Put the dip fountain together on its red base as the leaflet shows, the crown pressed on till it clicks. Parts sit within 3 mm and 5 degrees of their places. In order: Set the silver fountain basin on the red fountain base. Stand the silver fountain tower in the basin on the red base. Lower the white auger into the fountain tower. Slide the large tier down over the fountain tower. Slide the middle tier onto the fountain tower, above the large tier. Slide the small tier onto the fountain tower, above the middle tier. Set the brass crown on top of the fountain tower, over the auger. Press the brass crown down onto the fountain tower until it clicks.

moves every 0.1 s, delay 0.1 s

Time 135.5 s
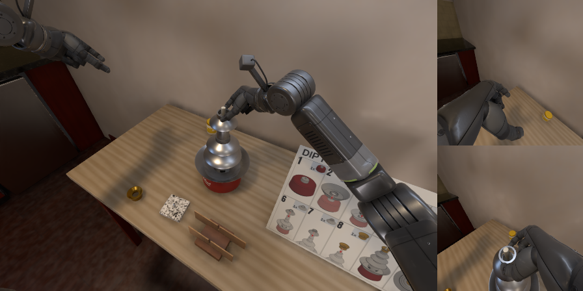C544 R504582373434575508513500599022t515521624i515572625m506545563r490543556l478542551e585584297 L419551387558574534554497416049t515498624i515410626m506456574r490460566l479461560e375543282 E511545

R501512498
R501516499
R501518499
R501515498
R501511498
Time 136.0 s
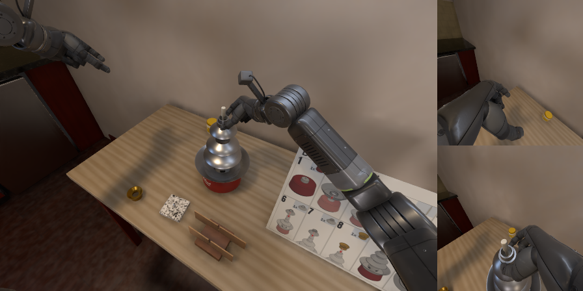C544 R504589373434575508513500599022t515521624i515572625m506545563r490543556l478542551e585588295 L419551387558574534554497416049t515498624i515410626m506456574r490460566l479461560e375543282 E511545

hold
hold
R501499499
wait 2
Rt500505499i500494499
R501498499t499500500i500499500
Rt500499500i500501500
Rt500499500i500502500
R501498498t500498500i500502500
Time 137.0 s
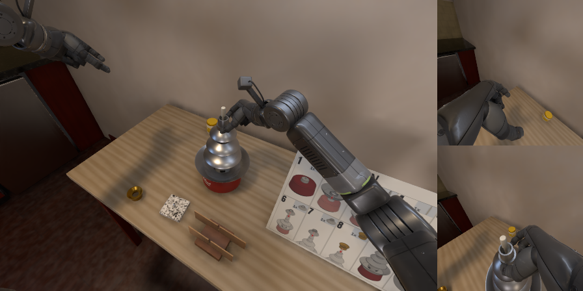C544 R504591373434575508513500599025t515519624i515574625m506545563r490543556l478542551e585590294 L419551387558574534554497416049t515498624i515410626m506456574r490460566l479461560e375543282 E511545

Rt500497500i500503500
Rt500491500i500508500m500499504r500498503l501498502
Rt500491500i500509500m500498507r500499503l500499503
Rm500498508r500498506l501498505
Rt500496500m500500506r500500504l500499503
